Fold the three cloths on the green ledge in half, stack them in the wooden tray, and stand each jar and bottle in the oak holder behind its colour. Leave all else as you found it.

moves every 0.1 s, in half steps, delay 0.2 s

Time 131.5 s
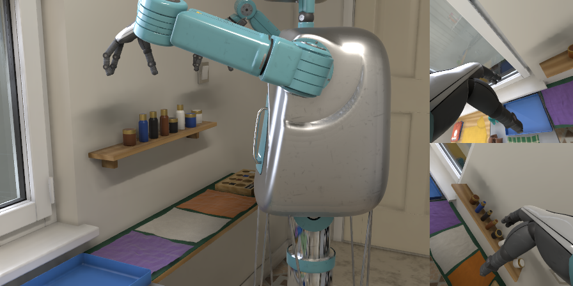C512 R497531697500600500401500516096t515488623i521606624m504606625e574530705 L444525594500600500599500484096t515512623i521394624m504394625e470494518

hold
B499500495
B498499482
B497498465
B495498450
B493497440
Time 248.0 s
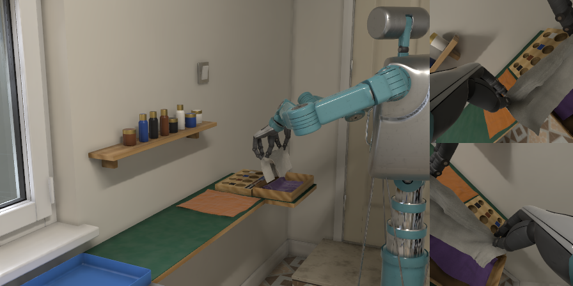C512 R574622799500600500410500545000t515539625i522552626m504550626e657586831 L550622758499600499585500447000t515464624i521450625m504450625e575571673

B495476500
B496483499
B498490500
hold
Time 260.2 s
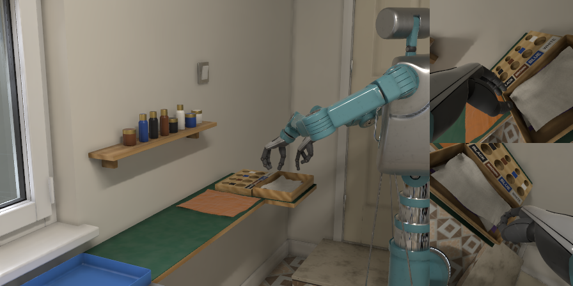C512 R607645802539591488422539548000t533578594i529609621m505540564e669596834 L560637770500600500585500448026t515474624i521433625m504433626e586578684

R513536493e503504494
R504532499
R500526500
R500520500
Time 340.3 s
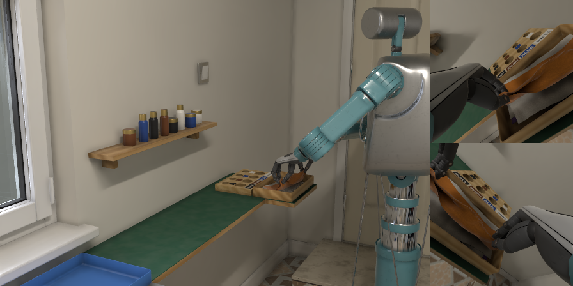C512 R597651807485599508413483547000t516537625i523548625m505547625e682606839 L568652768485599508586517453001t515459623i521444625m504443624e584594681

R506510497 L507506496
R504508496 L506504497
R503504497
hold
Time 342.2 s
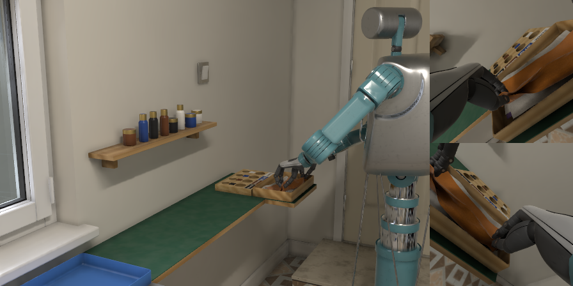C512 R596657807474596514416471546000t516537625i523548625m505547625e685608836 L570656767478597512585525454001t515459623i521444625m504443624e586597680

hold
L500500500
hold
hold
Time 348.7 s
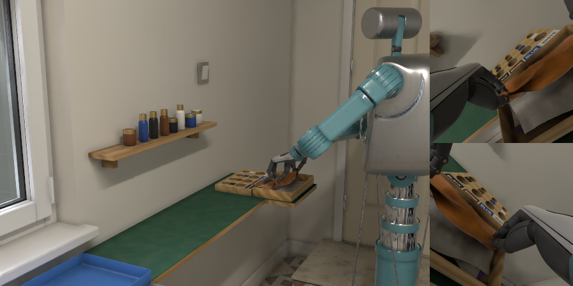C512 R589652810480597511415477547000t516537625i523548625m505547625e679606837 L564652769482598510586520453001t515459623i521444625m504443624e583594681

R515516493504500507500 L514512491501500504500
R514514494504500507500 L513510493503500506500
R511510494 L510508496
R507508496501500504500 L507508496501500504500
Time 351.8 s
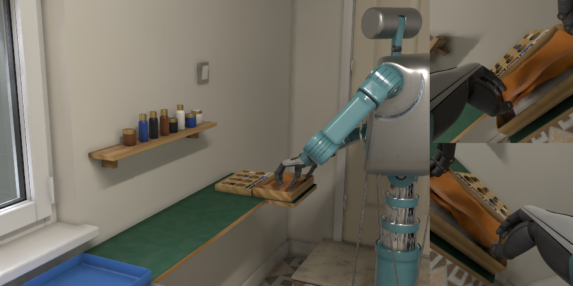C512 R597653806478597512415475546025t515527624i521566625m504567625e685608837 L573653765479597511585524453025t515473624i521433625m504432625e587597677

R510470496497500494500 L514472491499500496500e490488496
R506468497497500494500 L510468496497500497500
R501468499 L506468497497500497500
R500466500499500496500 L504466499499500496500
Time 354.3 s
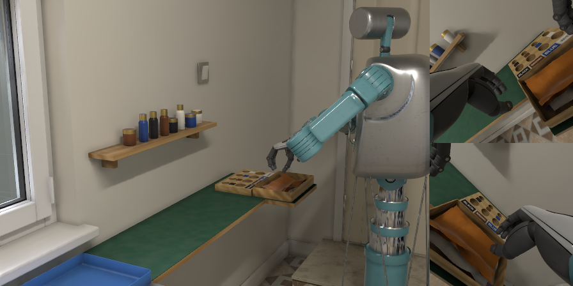C512 R578633789485599508411483542025t515527624i521566625m504567625e656605828 L557633746484598508588517457026t515473624i521433625m504432625e566591660

B530554519
B532557520
B533559521
B533559521
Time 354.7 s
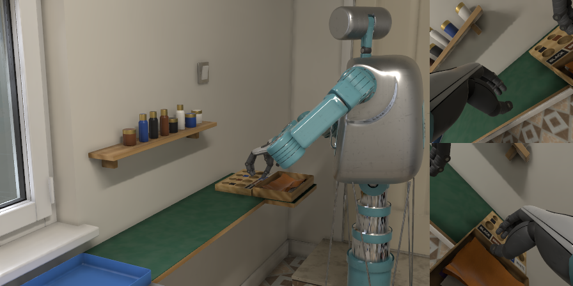C512 R552633768484599507409483537025t515527624i521566625m504567625e628605811 L534633723484598507591517462026t515473624i521433625m504432625e548591638

B532559521
B532557520
B531554519
B529551518
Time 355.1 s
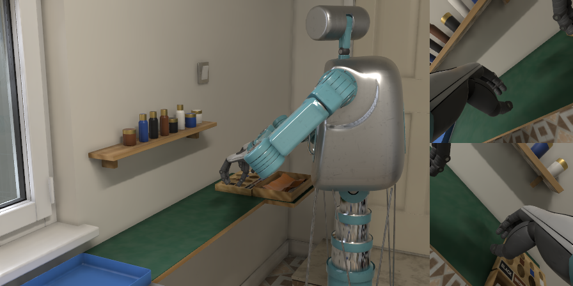C512 R525633742484599506406483531025t515527624i521566625m504567625e598605791 L509633697484598506593517468026t515473624i521433625m504432625e529591613

B526547517
B523542515
B520536513
B517529510
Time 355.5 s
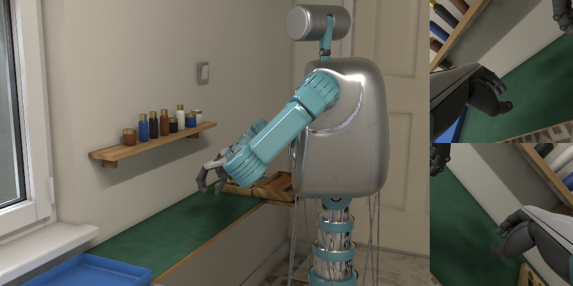C512 R504633721484599505405483526025t515527624i521566625m504567625e574605773 L491633674483598505595517473026t515473624i521433625m504432625e515591592

B513522508
B508515505
B504507503
hold
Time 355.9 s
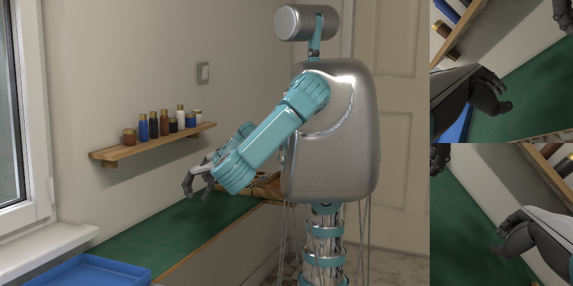C512 R494633710484599505404483524025t515527624i521566625m504567625e563605764 L482633663483599505595517475026t515473624i521433625m504432625e509591581

hold
hold
hold
hold
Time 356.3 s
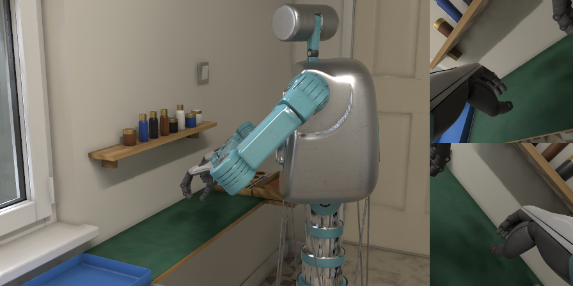C512 R494633710484599505404483523025t515527624i521566625m504567625e563604764 L482633663483598504595517475026t515473624i521433625m504432625e509591581

hold
R499500501500498500500t500496500i500505500m500504500 L501500499500502500500
R499498501503494500500t500490500i500510500m500510500 L501500496500504500500
R499496504506490500500t500485500i500515500m500515500 L503500494500506500500
R497494506506486500500t500485500i500515500m500515500 L503500494500506500500
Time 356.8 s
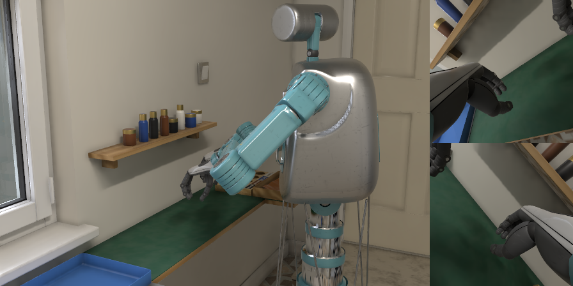C512 R494633710484599505404483522028t515525624i521568625m504568625e563604764 L482633663483598504595517475026t515473624i521433625m504432625e509590580

R496492507506482500500 L503500491501508501500
R496490510507480501500 L504500490501510501500
R497486511510476501500 L507500487501512501500
R497482514511472500500 L507500487501514501500
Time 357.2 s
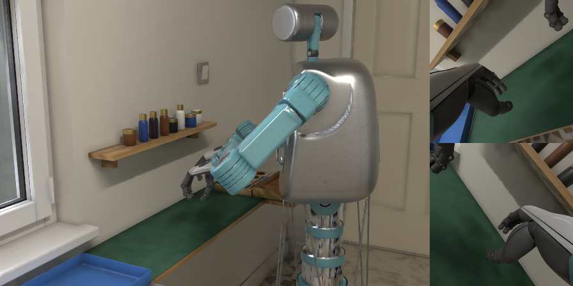C512 R493632711483598507402482511059t515510624i521584625m504584625e562601768 L483633661483598506594518470026t515473624i521433625m504432625e510589576

R496480516511472500500 L505500486500516500500
R496478516511472500500 L507500484500516500500
R497476517510472501500 L507500484501516501500
R499474518510470501500 L507500484501514501500
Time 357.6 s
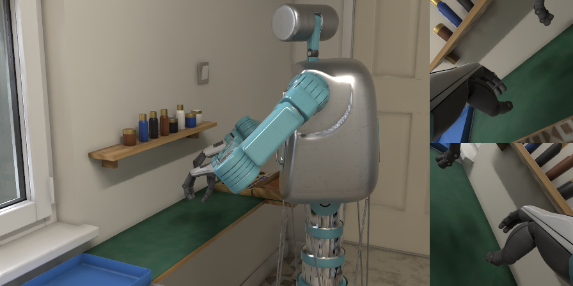C512 R492628714481597512402482490061t515509624i521585625m504585625e562595775 L484633658483598508590519460026t515473624i521433625m504432625e512585570

R499474518511470500500 L505500486501514501500
R499474518511472500500e499456535 L505500486501516501500
R500472520511472500500 L505502486500516500500
R502470521511472500500 L505500486500514500500
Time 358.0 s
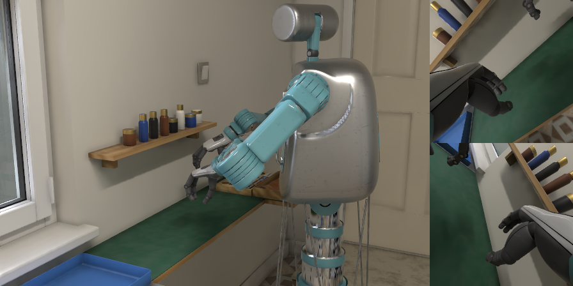C512 R492623718477596515407483467061t515509624i521585625m504585625e563587783 L486633655483598511584520450026t515473624i521433625m504432625e514581564

R503470520511472500500 L505500486501514501500
R502470518511472500500 L507500484501514501500
R502470518511472500500 L507500484503514500500
R502468518510472501500 L507500484503516500500
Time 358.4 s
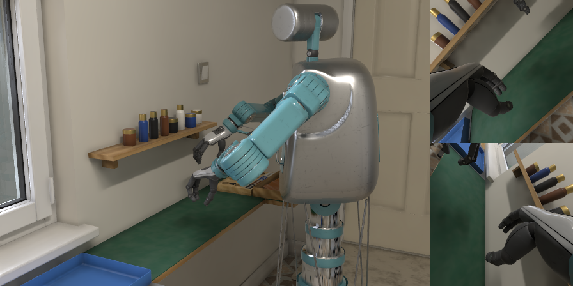C512 R492616722473595518416487447061t515509624i521585625m504585625e564578789 L487633652483598513578521442026t515473624i521433625m504432625e516577558

R502466521510472501500 L505500486500516500500
R503462523511472500500 L505500486500514500500
R503458525511472500500 L505500486501514501500
R503452528510472498500 L507500484501514501500
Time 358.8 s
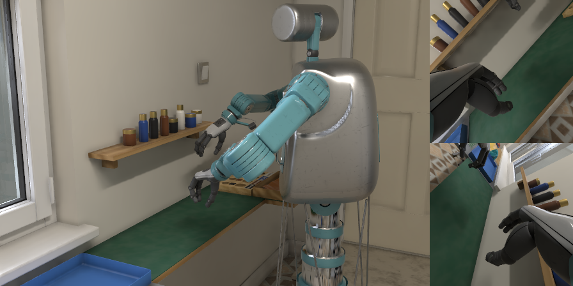C512 R493609727468593520429491430061t515509624i521585625m504585625e566569794 L489633649485598516571522433026t515473624i521433625m504432625e519573554

R506440537510474498500 L507500484501516501500
R508430541508478500500 L505502486500516500500
R512426542506484500500 L505502486500514500500
R515424539504490499500 L507500487501514501500
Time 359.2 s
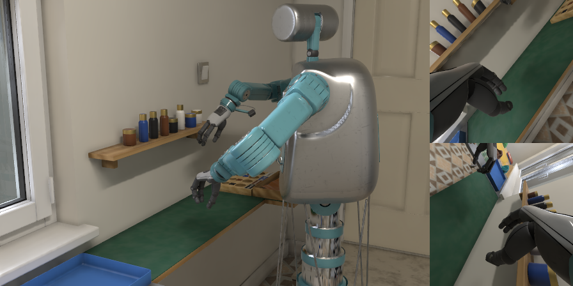C512 R493597734465591520445497417061t515509624i521585625m504585625e571559798 L490633646486597518563523426026t515473624i521433625m504432625e522568550

R516424541503494500500 L508500486501516501500
R516426544503494500500 L505500486501516501500
R513430549 L505500486500514500500
R506436556 L505500486500514500500
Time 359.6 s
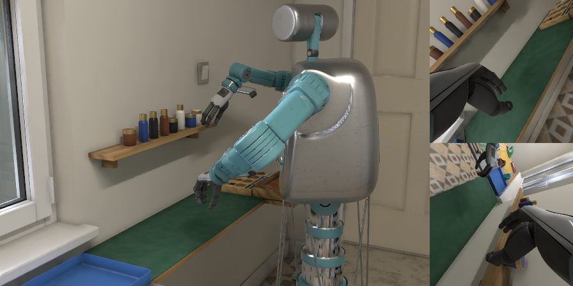C512 R496581743463591520451499413061t515509624i521585625m504585625e577551801 L492633643487597520554524419026t515473624i521433625m504432625e524565547

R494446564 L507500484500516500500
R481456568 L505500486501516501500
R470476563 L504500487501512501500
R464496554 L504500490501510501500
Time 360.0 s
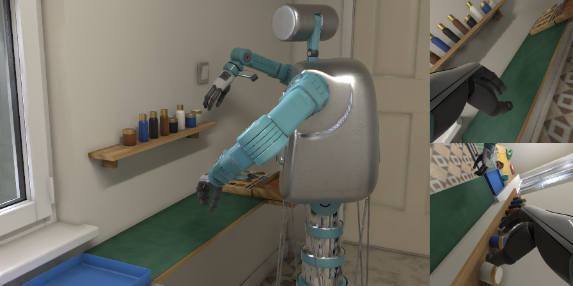C512 R497568755463591520452500412061t515509624i521585625m504585625e581547802 L493633640489597522545525414026t515473624i521433625m504432625e525561545

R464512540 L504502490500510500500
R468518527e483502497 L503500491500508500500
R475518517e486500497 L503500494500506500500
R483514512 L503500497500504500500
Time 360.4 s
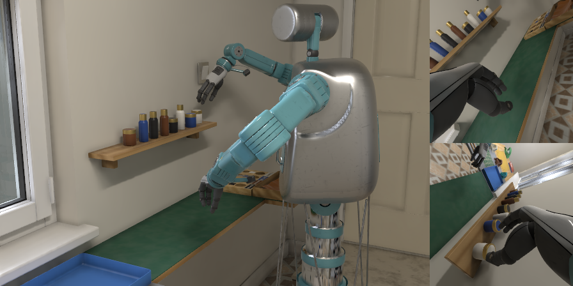C512 R489568765463591520452500412061t515509624i521585625m504585625e578548801 L494633638490597524538526411026t515473624i521433625m504432625e526558544

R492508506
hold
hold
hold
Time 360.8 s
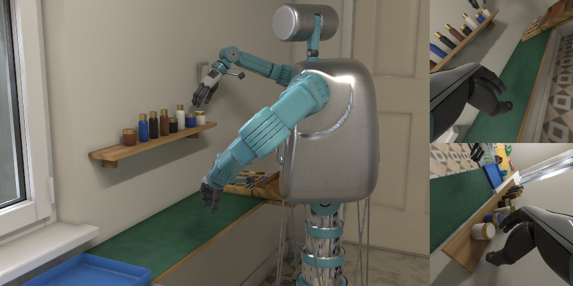C512 R486570768463591520452500412061t515509624i521585625m504585625e577548801 L494633637490597524535526410026t515473624i521433625m504432625e525557544

R500500500500502500500t500503500i500498500
R500500497500504500500t500508500i500495500m500498500
R499500496500508500500t500503500i500497500
R499500496499510499500t500505500i500498500
R500500494499514499500t500498500m500498500
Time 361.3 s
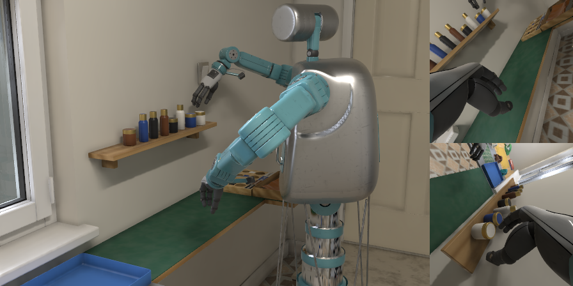C512 R486570767463591521450500413055t515513624i521582625m504584625e577548801 L494633637490597524536526410026t515473624i521433625m504432625e525557544

R500500492499518499500
R500500492499522499500
R497500492499524499500
R497500492499526499500
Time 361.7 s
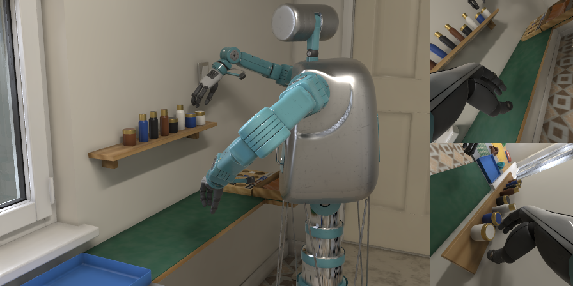C512 R486570766467591524440500420054t515513624i521582625m504582625e576548801 L494633637490597524536526410026t515473624i521433625m504432625e525557544

R498500490499526499500
R498500490499528499500
R497500492499528499500
R498500493500526500500
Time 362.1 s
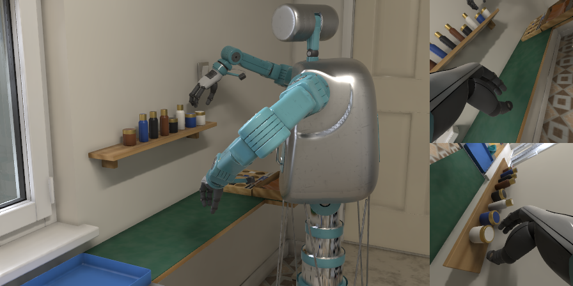C512 R486570764473592529426500433055t515512624i521582625m504582625e574548801 L494633637490597524536526410026t515473624i521433625m504432625e525557544

R498500493500526500500
R498500493499528499500
R497500494499528499500
R497502494500526500500
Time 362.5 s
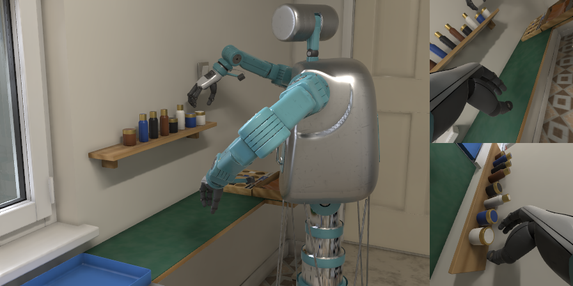C512 R486570763480592533414500449055t515512624i521582625m504582625e570548800 L494633637490597524536526410026t515473624i521433625m504432625e525557544

R498502493500526500500
R497500494500528500500
R497500494499528499500
R497502494499526499500e477490492
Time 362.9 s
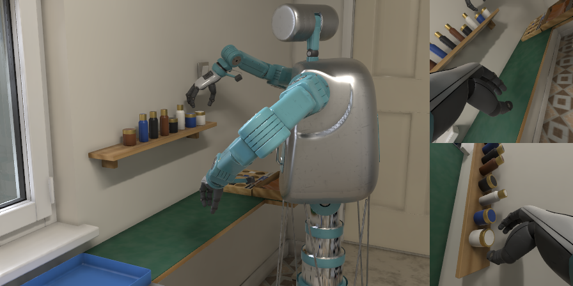C512 R486570762487592536405500467055t515512624i521582625m504582625e565548798 L494633637490597524536526410026t515473624i521433625m504432625e525557544

R499504496500526500500
R497502497500526500500
R497504497500528500500
R497506497500524500500
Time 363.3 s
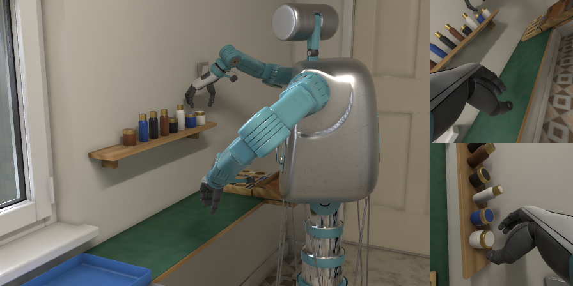C512 R485571761495593537401500487055t515512624i521582625m504582625e560547796 L494633637490597524535526410026t515473624i521433625m504432625e525557545

R496508499500516500500
R497510500500512500500
R497512500500510500500
R497512500500508500500
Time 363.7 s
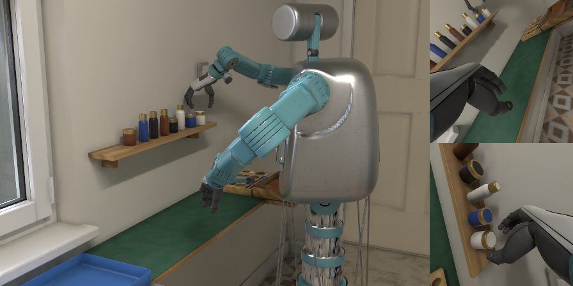C512 R485572760501593537400500502055t515512624i521582625m504582625e556547794 L494633637490597524536526410026t515473624i521433625m504432625e525557545

R497512500
R500512500
R500512500
R500510500500502500500
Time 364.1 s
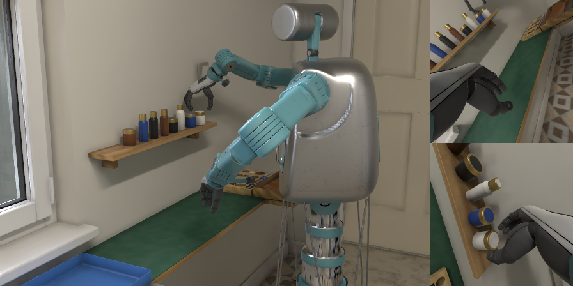C512 R484575760503593537400500507055t515512624i521582625m504582625e555549793 L494633637490597524536526410026t515473624i521433625m504432625e525557545

R500510500
R500512500
R500512500
R500512500
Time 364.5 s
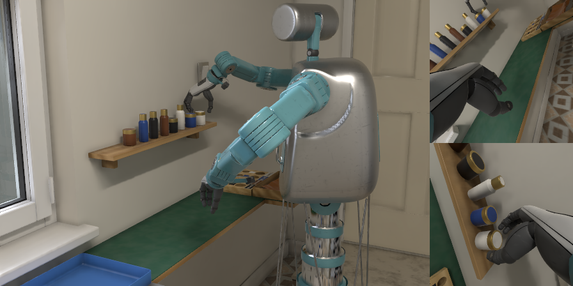C512 R484577760503593537400500508055t515512624i521582625m504582625e555550793 L494633637490597524536526410026t515473624i521433625m504432625e525557545

R500510500
R500506500
hold
hold
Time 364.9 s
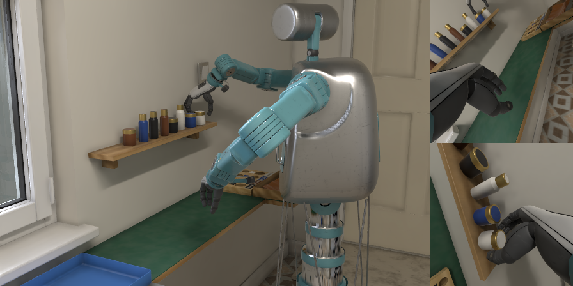C512 R484579760503593537400500508055t515512624i521582625m504582625e555551793 L494633637490597524536526410026t515473624i521433625m504432625e525557545

Rt500504500i500497500m500497500
Rt500505500i500495500m500495500
Ri500495500m500495500
Rt500504500i500495500m500495500
Rt500504500i500496500m500495500
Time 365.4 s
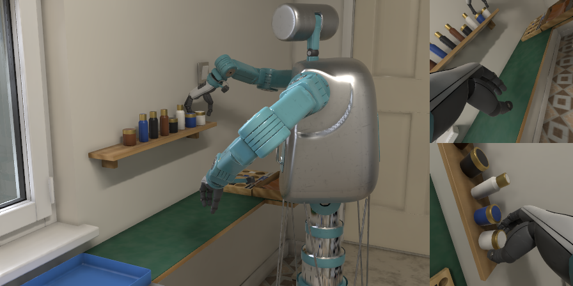C512 R484580760503593537400500508047t515516624i521578625m504578625e555551793 L494633637490597524536526410026t515473624i521433625m504432625e525557545

Ri500496500m500495500
Rt500503500i500496500m500495500
Rt500499500i500496500m500499500
Rt500502500i500499500
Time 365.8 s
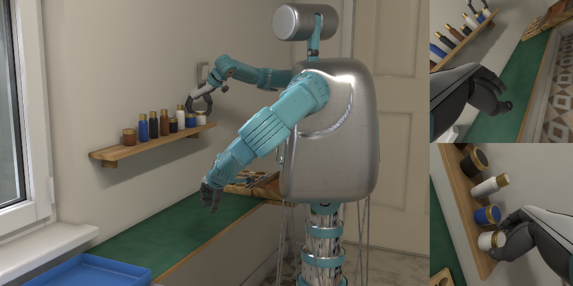C512 R484579760503593537400500508040t515518624i521573625m504573626e555551793 L494633637490597524536526410026t515473624i521433625m504432625e525557545

Rt501507499i500497499m500498499
Rt501513498i500495499m500496499
Rt501514498i500493499
Ri500492499m500494499
hold
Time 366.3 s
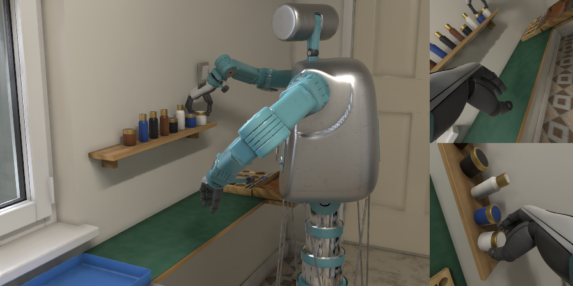C512 R484580760503593537400500508038t515520624i521572625m504573625e555551793 L494633637490597524536526410026t515473624i521433625m504432625e525557545

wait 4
R499494501
R500486503
R504478507
R509474511499500499500
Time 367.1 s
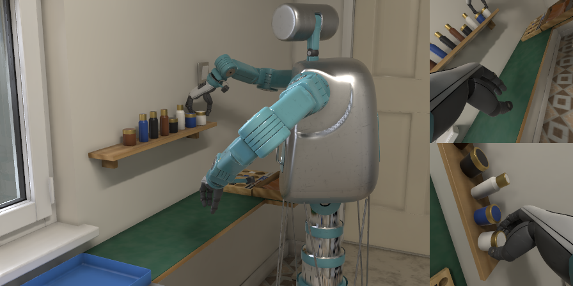C512 R484579761503593537400500508037t515520624i521572625m504572626e555550793 L494633637490597524536526410026t515473624i521433625m504432625e525557545

R519480521
R529490534500498500500
R537494545500494500500
R540496550500494500500
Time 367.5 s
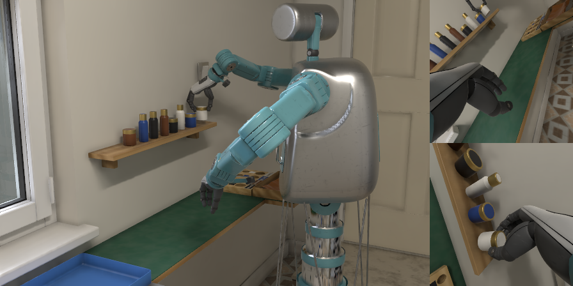C512 R487574764504593537400501508037t515520624i521572625m504572626e560548796 L494633637490597524536526410026t515473624i521433625m504432625e525557545

R542498552500494500500
R543498550500494500500
R543500550500494500500
R543504550
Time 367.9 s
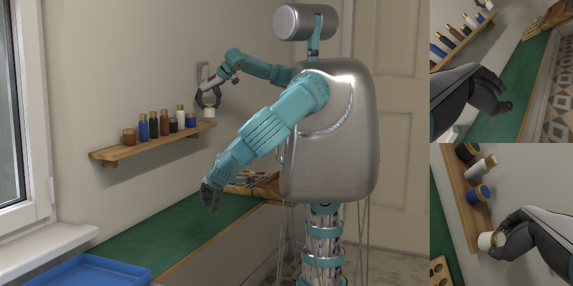C512 R496574775501593537400500503037t515520624i521572625m504572626e576547801 L494633637490597524536526410026t515473624i521433625m504432625e525557545

R542514549499498499500
R539522546500496500500
R539530543500496500500
R537536542
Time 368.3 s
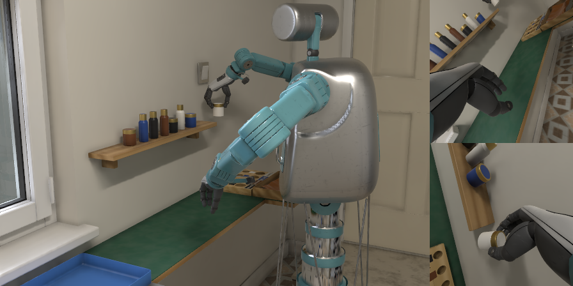C512 R505576785501593536400501500037t515520624i521572625m504572626e593545802 L494633637490597524536526410026t515473624i521433625m504432625e525557545

R536540540
R536540540500498500500
R537540539
R537540536e549490487
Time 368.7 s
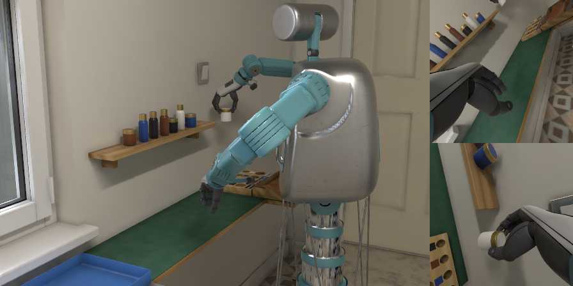C512 R512584794500593537400500498037t515520624i521572625m504572626e607541801 L494633637490597524536526410026t515473624i521433625m504432625e525557545

R536542535
R533544535
R534546533
R534546533
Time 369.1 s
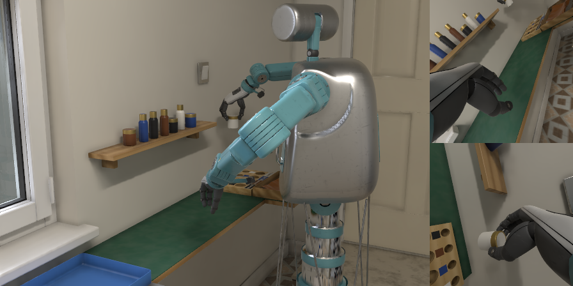C512 R520593802499593537400500498037t515520624i521572625m504572626e616539798 L494633637490597524536526410026t515473624i521433625m504432625e525557544

R533548532
R533550529
R532550528
R532550531t500513497m501495498
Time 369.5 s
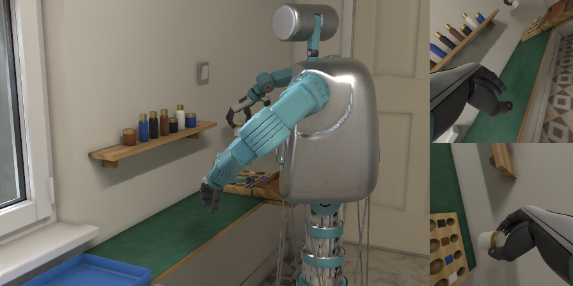C512 R527603809499593537400500498037t515520624i521572625m504572626e621537795 L494633637490597524536526410026t515473624i521433625m504432625e525557544

R530550529
R532550528
R533548529
R533548529
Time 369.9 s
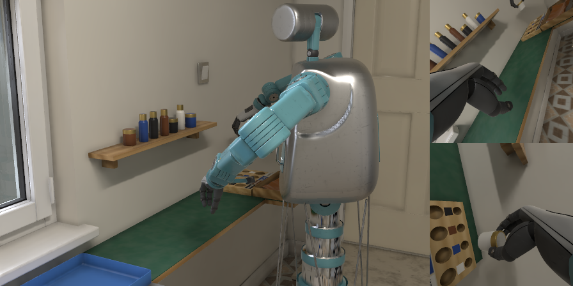C512 R534614815499593537400500498037t515520624i521572625m504572625e622536795 L494633637490597524536526410026t515473624i521433625m504432625e525557544

R534548531
R534546531
R536546532
R533546532
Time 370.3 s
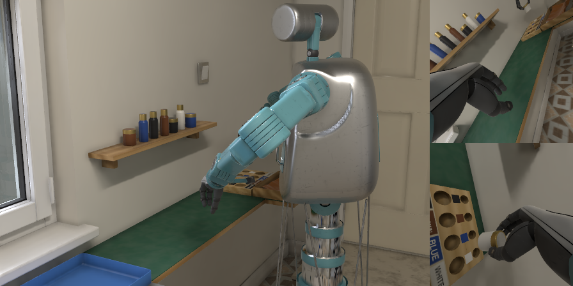C512 R541624822499593537400500498037t515520624i521572625m505572625e622537795 L494633637490597524536526410026t515473624i521433625m504432625e525557544

R530550529
R527552526
R520550520
R513546513
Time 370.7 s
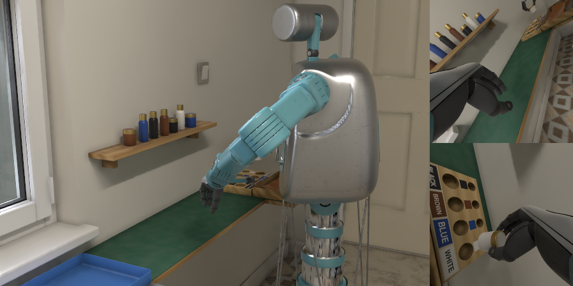C512 R548635829499593536400500498037t515520624i521572625m505572625e621541796 L494633637490597524536526410026t515473624i521433625m504432625e525557544

R507540507
R504534504
R503526503
R501518501
